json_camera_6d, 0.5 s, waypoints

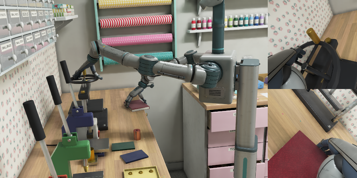R 16 114 1957, 7 94 34, -93 18 -31, 93, tips 15 -23 117, 21 115 113, 4 115 117, -13 116 114, -28 104 96. L -259 -53 1666, 14 94 30, 87 3 -49, 93, tips 14 37 105, 21 -130 99, 4 -132 103, -12 -133 99, -32 -124 76. Camera 1515, -6 -96 -27
{"right": {"position": [0.016, 0.114, 1.957], "rotation": [0.350, 0.298, -0.888, -0.934, 0.180, -0.308], "gripper": 0.093, "thumb": [0.015, -0.023, 0.117], "index": [0.021, 0.115, 0.113], "middle": [0.004, 0.115, 0.117], "ring": [-0.013, 0.116, 0.114], "little": [-0.028, 0.104, 0.096]}, "left": {"position": [-0.259, -0.053, 1.666], "rotation": [0.471, -0.328, 0.819, 0.871, 0.028, -0.490], "gripper": 0.093, "thumb": [0.014, 0.037, 0.105], "index": [0.021, -0.130, 0.099], "middle": [0.004, -0.132, 0.103], "ring": [-0.012, -0.133, 0.099], "little": [-0.032, -0.124, 0.076]}}

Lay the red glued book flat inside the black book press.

{"right": {"position": [0.015, 0.089, 1.949], "rotation": [0.338, 0.304, -0.891, -0.941, 0.114, -0.318], "gripper": 0.093, "thumb": [0.014, -0.009, 0.122], "index": [0.021, 0.102, 0.118], "middle": [0.004, 0.108, 0.120], "ring": [-0.012, 0.113, 0.115], "little": [-0.028, 0.105, 0.096]}, "left": {"position": [-0.259, -0.052, 1.664], "rotation": [0.464, -0.329, 0.823, 0.875, 0.024, -0.483], "gripper": 0.093, "thumb": [0.015, 0.037, 0.105], "index": [0.021, -0.130, 0.099], "middle": [0.004, -0.132, 0.103], "ring": [-0.015, -0.130, 0.102], "little": [-0.032, -0.124, 0.076]}}
